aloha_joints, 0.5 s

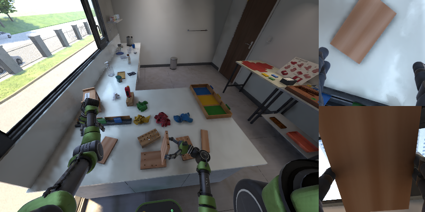R joints 17 -15 103 -86 64 6, 430 -85 1018, 6 99 14, -99 4 10, 113, tips 0 -64 146, 12 66 147, -12 66 147. L joints 16 44 57 -43 -108 -110, 618 448 988, -26 -7 -96, -22 98 -1, 126, tips 0 75 146, 12 -74 147, -12 -74 146. Torso joints 677. Base. Head -6 43. Camera 117 -8 1688, 72 -8 -69, -10 -99 0
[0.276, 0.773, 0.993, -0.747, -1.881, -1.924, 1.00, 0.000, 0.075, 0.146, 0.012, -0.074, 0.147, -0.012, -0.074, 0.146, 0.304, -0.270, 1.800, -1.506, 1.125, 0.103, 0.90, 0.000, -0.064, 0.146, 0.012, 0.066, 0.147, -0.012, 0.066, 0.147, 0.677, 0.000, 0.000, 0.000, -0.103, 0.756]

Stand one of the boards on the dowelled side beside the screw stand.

[0.276, 0.772, 0.994, -0.747, -1.881, -1.924, 1.00, 0.000, 0.076, 0.146, 0.012, -0.074, 0.146, -0.012, -0.074, 0.146, 0.271, -0.254, 1.763, -1.541, 1.126, -0.071, 0.78, 0.000, -0.019, 0.144, 0.012, 0.029, 0.149, -0.012, 0.028, 0.148, 0.677, 0.000, 0.000, -0.001, -0.103, 0.756]
